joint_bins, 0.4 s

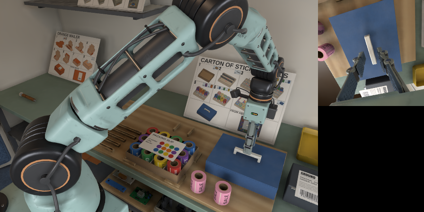R joints 42 48 26 84 -25 53 -100, 551 -241 128, 1 -1 -100, 100 4 1, 34. Torso joints 380. Base. Camera -111 -341 664, 69 49 -53, 57 -82 -3

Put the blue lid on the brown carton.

125 137 124 128 124 118 130 48 128 128 128 128
